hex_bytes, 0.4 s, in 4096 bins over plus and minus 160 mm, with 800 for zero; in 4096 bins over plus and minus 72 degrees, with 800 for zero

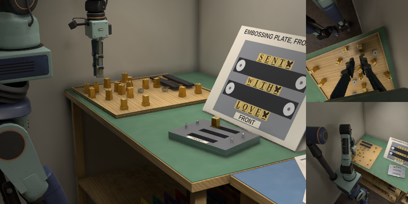R -202 405 1781, 0 100 -1, -39 1 92, 21. Base. Camera 498, 0 28 96, 100 2 0

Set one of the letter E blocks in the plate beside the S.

85E9008897F9801874D88800800800
